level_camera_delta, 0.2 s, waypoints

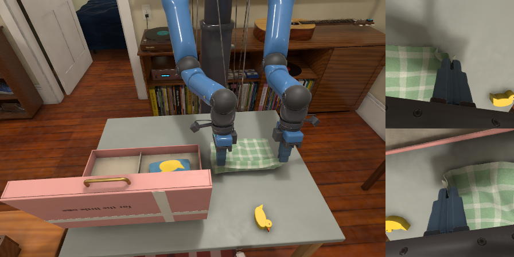R 84 597 481, 1 98 -21, -5 21 98, 2. L 300 595 491, 1 98 -21, 5 -21 -98, 2. Base. Camera 662, -1 68 74, 100 2 0

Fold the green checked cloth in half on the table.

R499495512494500500498 L499495512499500500498 B500501500
